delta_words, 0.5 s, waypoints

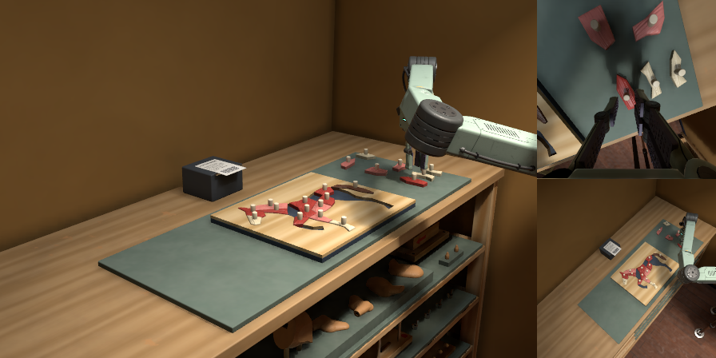R 389 543 1619, 1 100 -1, 92 0 40, 26. Base. Camera 617, 0 34 94, 100 0 0

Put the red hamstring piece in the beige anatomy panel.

R left 1 down 27 tipaway 0 B500500500
